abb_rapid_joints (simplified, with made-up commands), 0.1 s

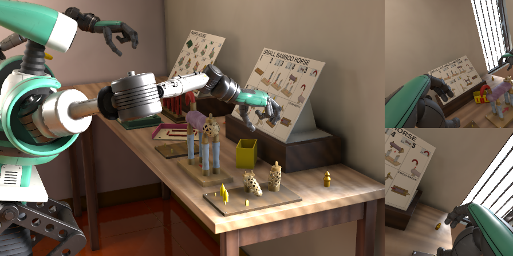R joints 132 55 -116 103 54 -53 81, 672 -235 194, 35 9 -93, 92 -24 32, 46, tips 15 17 124, 23 77 125, 6 78 125, -10 41 66, -22 39 59. L joints 77 114 -34 124 136 -44 3, 432 286 363, 30 -47 -83, -87 22 -44, 39, tips 15 -20 124, 24 -74 125, 6 -74 125, -10 -41 66, -21 -39 60. Torso joints 164. Base. Camera -84 -1596 635, 36 89 -28, 93 -38 -3
T_ROB_R: MoveAbsJ [131.7,55.0,-115.9,102.8,53.5,-53.1,80.7], v10, fine, tool0;
T_ROB_R: g_MoveTo 45.6;
T_ROB_R: Set_thumb [15.1,16.6,123.9];
T_ROB_R: Set_index [23.4,76.9,125.2];
T_ROB_R: Set_middle [6.2,77.6,124.9];
T_ROB_R: Set_ring [-9.8,40.5,66.3];
T_ROB_R: Set_little [-21.5,39.0,59.1];
T_ROB_L: MoveAbsJ [77.1,114.1,-34.0,124.2,135.9,-44.4,3.4], v10, fine, tool0;
T_ROB_L: g_MoveTo 39.5;
T_ROB_L: Set_thumb [14.6,-19.7,124.2];
T_ROB_L: Set_index [23.9,-74.4,125.2];
T_ROB_L: Set_middle [5.9,-73.9,125.1];
T_ROB_L: Set_ring [-9.7,-40.6,65.5];
T_ROB_L: Set_little [-21.1,-39.0,59.7];
Set_torso [164.3];
Set_base [0.0,0.0,0.0];

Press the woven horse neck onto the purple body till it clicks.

T_ROB_R: MoveAbsJ [129.6,55.7,-119.7,99.7,49.4,-49.6,81.6], v300, fine, tool0;
T_ROB_R: g_MoveTo 45.3;
T_ROB_R: Set_thumb [15.0,16.8,123.9];
T_ROB_R: Set_index [23.4,77.4,125.2];
T_ROB_R: Set_middle [6.1,77.6,124.8];
T_ROB_R: Set_ring [-9.8,40.6,65.9];
T_ROB_R: Set_little [-21.4,39.1,58.6];
T_ROB_L: MoveAbsJ [77.1,114.0,-34.0,124.2,135.9,-44.4,3.5], v10, fine, tool0;
T_ROB_L: g_MoveTo 39.1;
T_ROB_L: Set_thumb [14.5,-19.6,124.3];
T_ROB_L: Set_index [23.8,-74.5,125.2];
T_ROB_L: Set_middle [5.9,-73.2,125.1];
T_ROB_L: Set_ring [-9.7,-40.6,65.3];
T_ROB_L: Set_little [-20.8,-39.0,59.7];
Set_base [-0.2,0.0,0.0];
